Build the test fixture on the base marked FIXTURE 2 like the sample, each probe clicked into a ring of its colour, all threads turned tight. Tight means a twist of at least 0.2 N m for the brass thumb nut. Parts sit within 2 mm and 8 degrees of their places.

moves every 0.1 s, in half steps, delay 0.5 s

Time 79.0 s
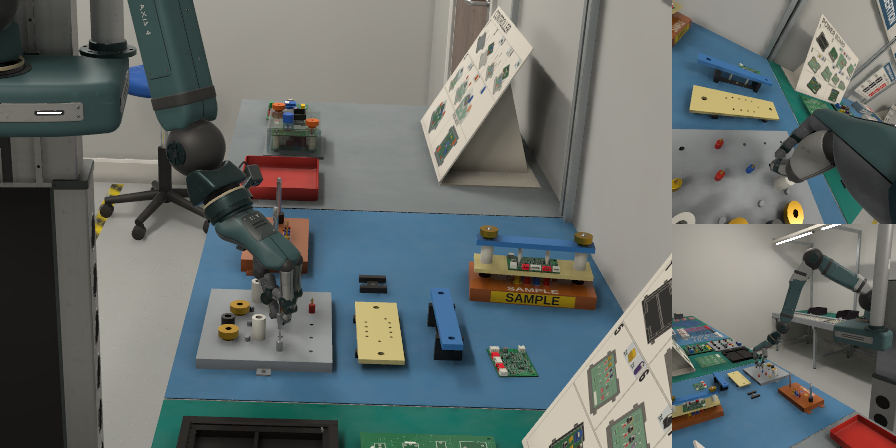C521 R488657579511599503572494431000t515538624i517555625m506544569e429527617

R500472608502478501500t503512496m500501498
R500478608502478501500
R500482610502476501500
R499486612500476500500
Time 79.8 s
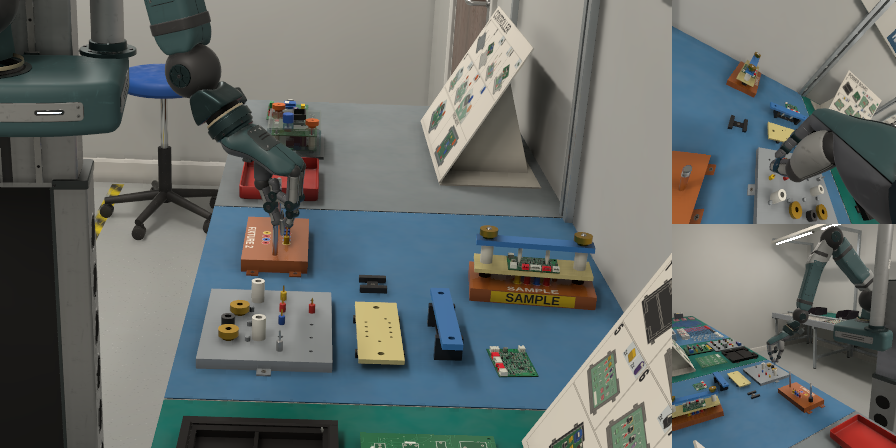C521 R486641619510599505588494453000t515538624i516555626m506545564e423509639

R499540603502476501500
R500562585502480501500
R500576562501486498500
R498568537501492498500
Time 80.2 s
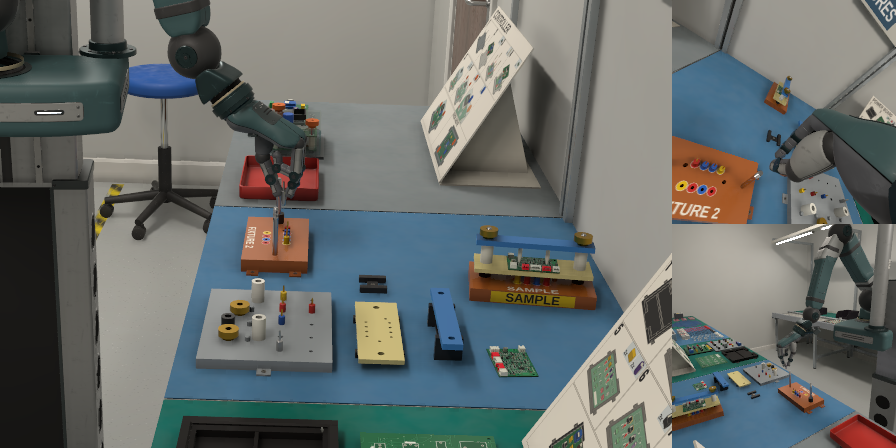C521 R486639645509599507596494473000t515538624i516555626m506545564e422507652

R500548516
R498524506
hold
R499500502500500500500
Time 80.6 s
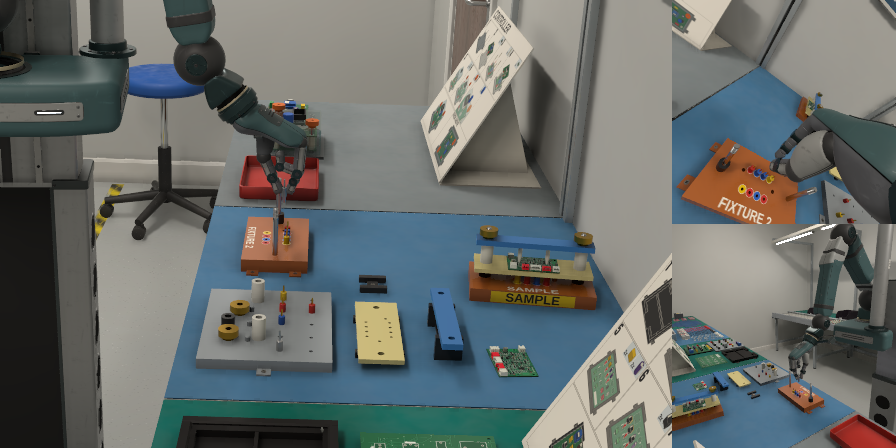C521 R486647662507599509599494487000t515538624i516555626m506545564e429512658

R500500500
hold
R500502500
R499504502
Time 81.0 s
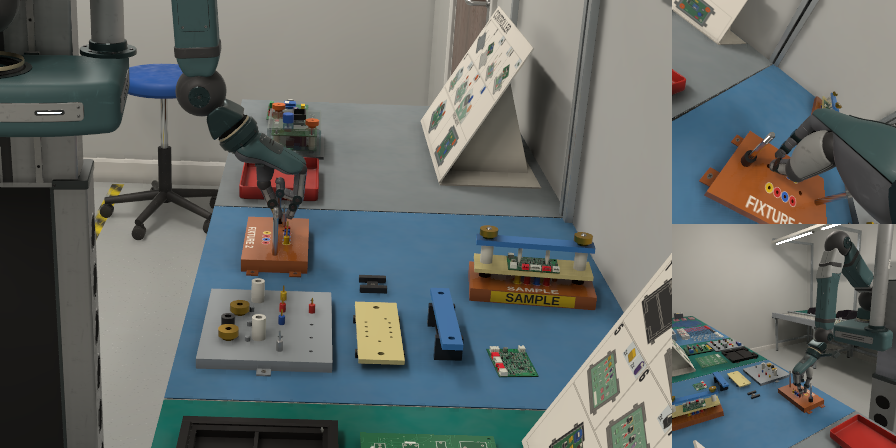C521 R486658667507599509599494491000t515538624i516555626m506545564e438521660

R499506502
R500508500
R500510500
R500510500
hold
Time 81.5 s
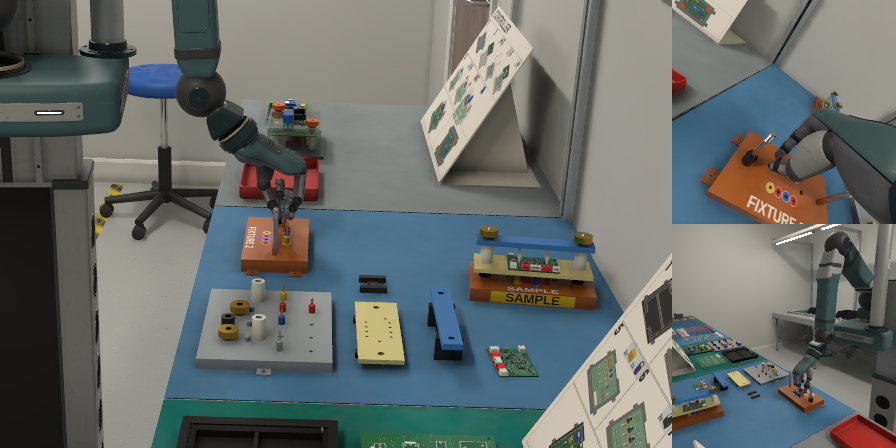C521 R486659667507599509599494491000t515538624i516555626m506545564e439522660

hold
hold
R500506500
R500510500
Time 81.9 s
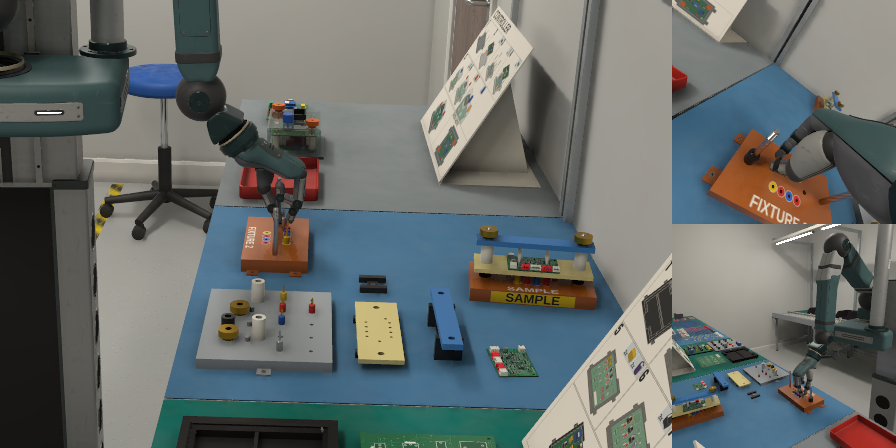C521 R486660667507599509599494491000t515538624i516555626m506545564e440523661

hold
hold
hold
Rt501508498i502491497m500500499
Rt500503499i500497499
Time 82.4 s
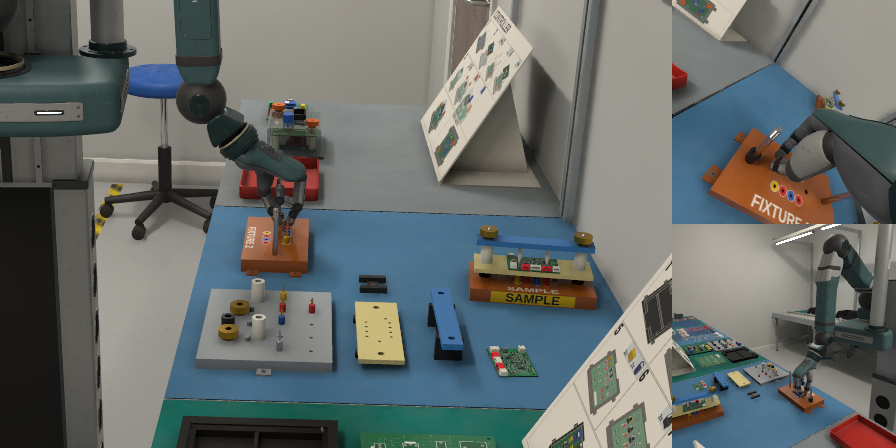C521 R486661667507599509599494491000t515538624i516555626m506545564e441524661

Rt500499500i500501500m500500501
Rt500497500i499503500m500500501
Rt500495500i499505500
Rt500484499i499517499m500500502
Rt500487500i499515500m500497505
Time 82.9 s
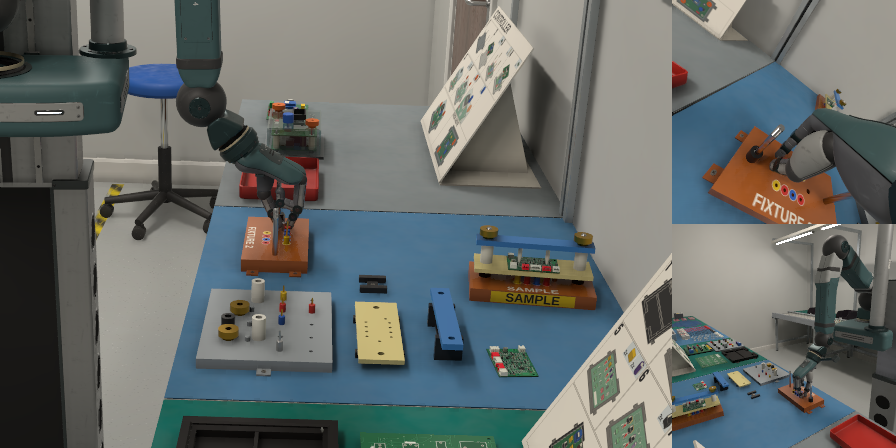C521 R486662667507599509599494491000t515537624i516555626m506545564e441525661

Rt500491500i500510500m500499504
Ri500502500m500500506
Rm500500506
hold
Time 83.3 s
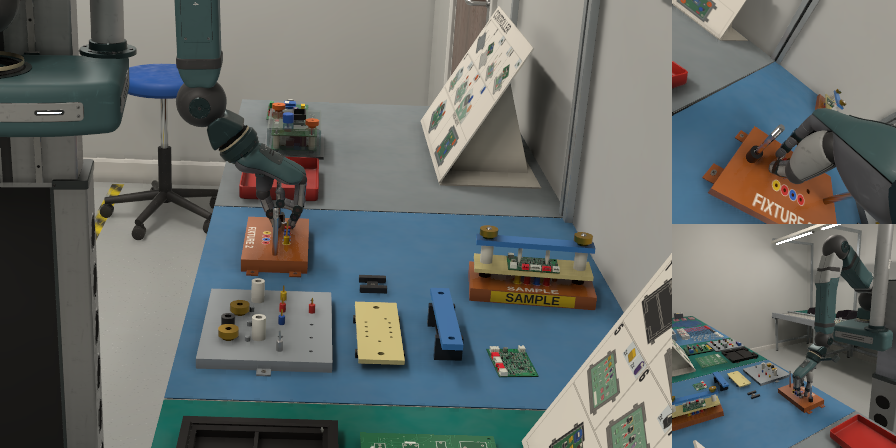C521 R486662667507599509599494491002t515534624i516558626m506545564e441525661

Rm500500502
R500494500
R500470500
R499444496m500500501
